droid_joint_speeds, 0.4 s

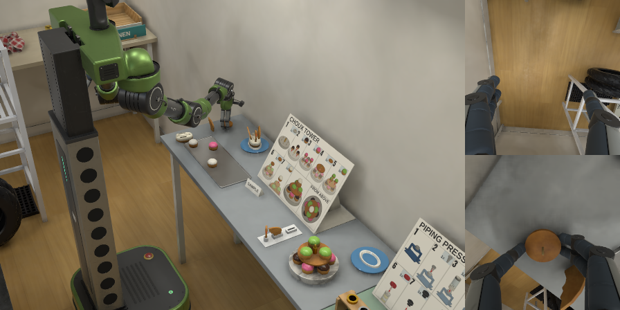R joints -37 48 42 12 -50 161, 641 225 24, 0 0 -100, -63 -78 0, 50, tips 0 -34 146, 12 33 147, -12 33 147. L joints 72 31 77 -42 -115 -88, 181 760 57, 0 0 -100, -100 0 0, 126, tips 0 75 145, 12 -74 147, -12 -74 147. Torso joints 575. Base. Camera -483 -1918 1444, 39 73 -55, 88 -48 -1

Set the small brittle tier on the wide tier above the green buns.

[0.00, -0.03, 0.12, -0.01, -0.09, 0.02, 0.73, 0.000, 0.018, -0.002, 0.000, -0.009, -0.002, 0.000, -0.011, -0.002, 0.00, 0.00, 0.00, 0.00, 0.00, 0.00, 0.00, 0.000, 0.000, 0.000, 0.000, 0.000, 0.000, 0.000, 0.000, 0.000, 0.000, 0.000, 0.000, 0.000]
